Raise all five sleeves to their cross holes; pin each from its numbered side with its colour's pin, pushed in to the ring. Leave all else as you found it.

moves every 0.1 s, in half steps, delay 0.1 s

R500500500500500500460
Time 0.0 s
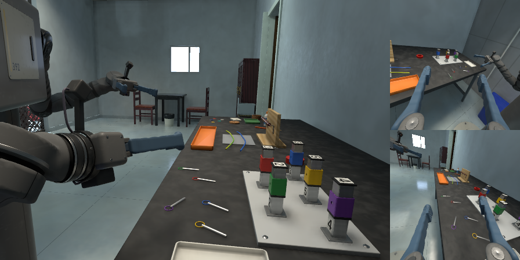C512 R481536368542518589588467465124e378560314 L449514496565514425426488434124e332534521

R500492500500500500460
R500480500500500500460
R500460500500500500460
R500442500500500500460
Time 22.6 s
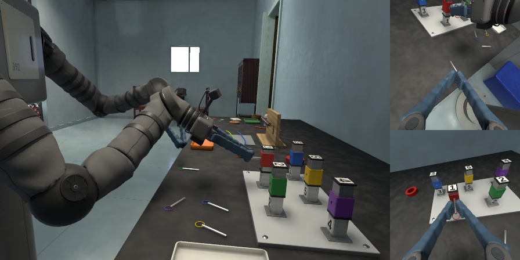C512 R541551404586549489488499401004e451549341 L493557446538571440423489438000e397533524

R512500497
R514500497
R514500497
R512500499
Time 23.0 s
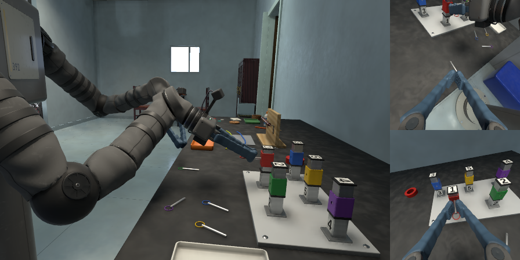C512 R543551404586549489488500401004e452548341 L493557446538571440423489438000e397533524

R510500500
R508500500
R510500498
R510500498
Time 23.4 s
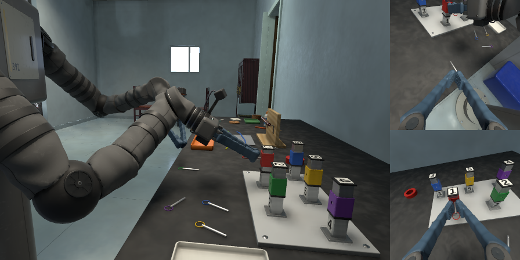C512 R544551404586550489488499401004e453547341 L493557446538571440423489438000e397533524

hold
R506500499
hold
hold
hold
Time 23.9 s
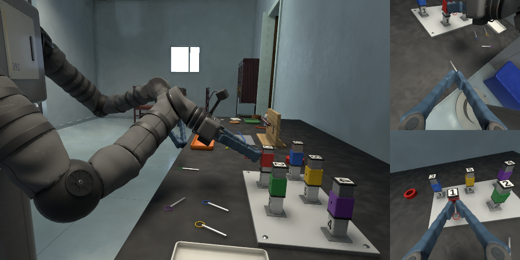C512 R545551404586549489488500401004e453547341 L493557446538571440423489438000e397533524

R502500500500500500523
hold
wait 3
R502500501
R500500500
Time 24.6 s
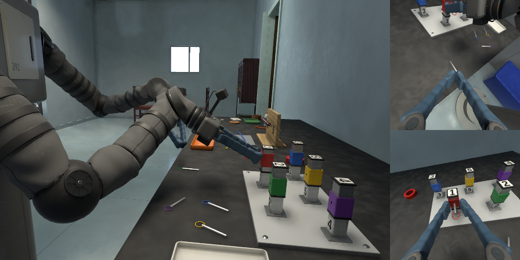C512 R546551403586549489488500401029e453547341 L493557446538571440423489438000e397533524

R486500501
R472504504500500498500
R450512507501500494500
R436520509500500490500
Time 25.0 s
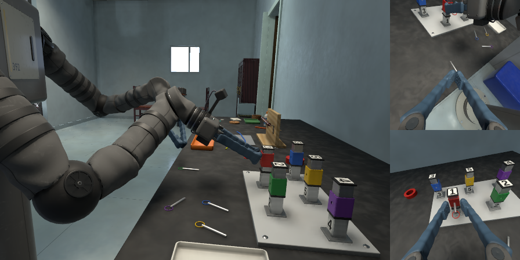C512 R543551404587549489488500401029e451549340 L493557446538570440423489438000e397533524

R438522508499498488500
R452518505500500490500
R472512502499500494500
R486506503499500496500
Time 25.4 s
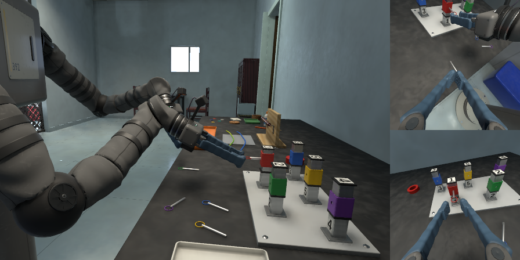C512 R533555405590543490488500401029e445553338 L493557446538570440423489438000e397533524

hold
R500502500
hold
hold
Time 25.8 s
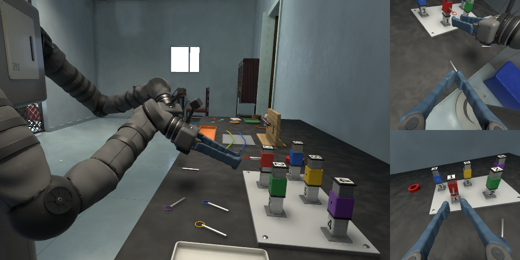C512 R532555405590542490489500401029e445553338 L493557446538571440423489438000e397533524

R502500500500500500471
R506500499
R512500499
R514500499
R514498499
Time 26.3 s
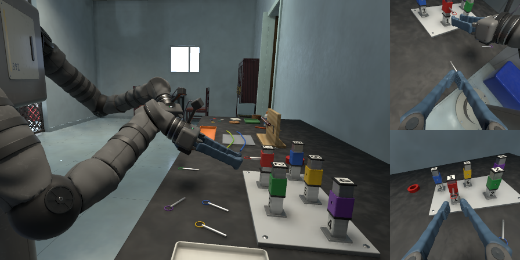C512 R534555405590542490488500401008e446552338 L493557446538571440423489438000e397533524

R512498499
R512498499
R514500499
R514500497
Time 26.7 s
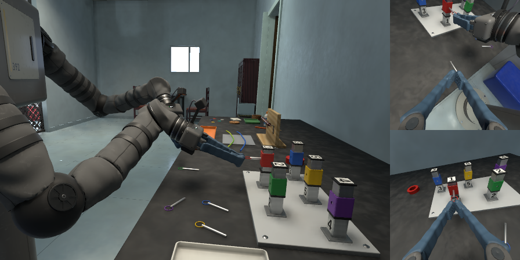C512 R536555405590542490489500401000e447551338 L493557446538571440423489438000e397533524

R516500496
R518500496
R519500495
R520502497
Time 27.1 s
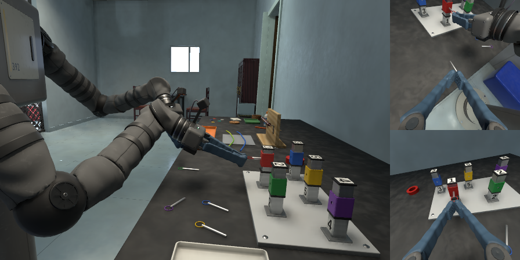C512 R538555405590542490488500401000e448551337 L493557446538571440423489438000e397533524

R518502498
R518500498
R518500496
R518500496
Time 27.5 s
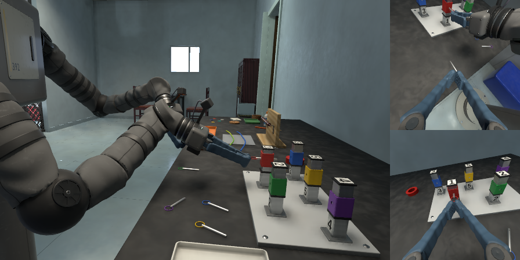C512 R540555404590542490488500401000e449550337 L493557446538571440423489438000e397533524

R518500496
R516500498
hold
hold
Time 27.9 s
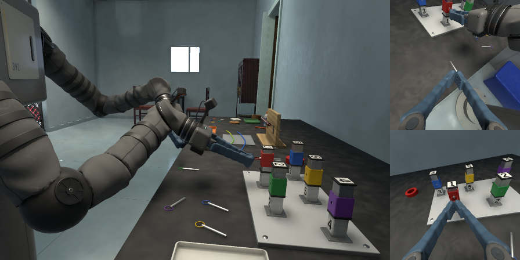C512 R542555404590542490489500401000e450549337 L493557446538570440423489438000e397533524

hold
Re514488491
Re532474480
Re547460473
Re552452469
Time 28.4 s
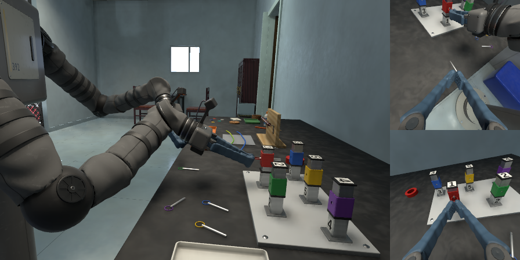C512 R542555404590542490488500401000e454546335 L493557446538570440423489438000e397533524

R500498500500500502514e542460476
R488494501e522480489
R462494515502500508500 L500502498498498500500
R432500536502502518500 L499504494495496503500
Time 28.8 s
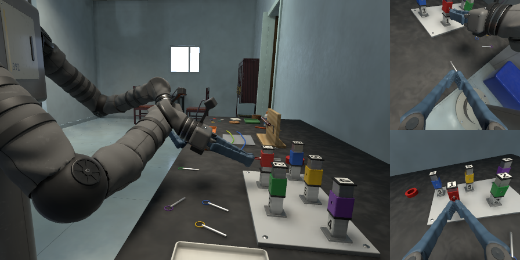C512 R541554404590543489488500401002e458542333 L493557446538571440423489438000e397533524

R413512559505504530500 L497510488487490505500
R409524577505506538500 L495516481479484507500
R408536583506508544500 L494524473473476508500
R407540587507508548500 L493526469467472510500
